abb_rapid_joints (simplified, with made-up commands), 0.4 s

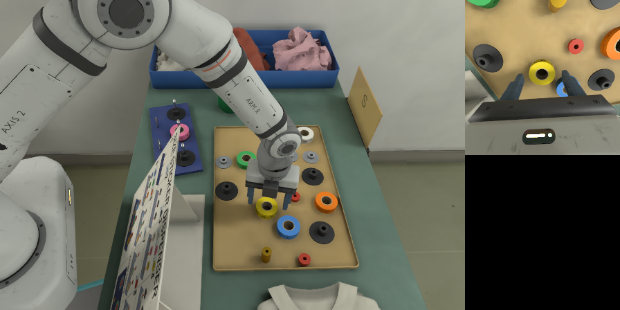R joints 0 46 102 0 32 -60, 601 1 42, 0 0 -100, 87 -50 0, 73. Torso joints 489. Base. Camera 365 -398 720, 22 62 -75, 95 -32 1
MoveAbsJ [-0.2,46.0,102.1,-0.3,32.0,-59.7], v10, fine, tool0;
g_MoveTo 72.6;
Set_torso [488.6];
Set_base [0.0,0.0,0.0];

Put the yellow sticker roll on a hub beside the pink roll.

MoveAbsJ [-0.3,46.8,102.1,-0.5,31.2,-59.4], v10, fine, tool0;
Set_base [0.2,0.0,0.0];
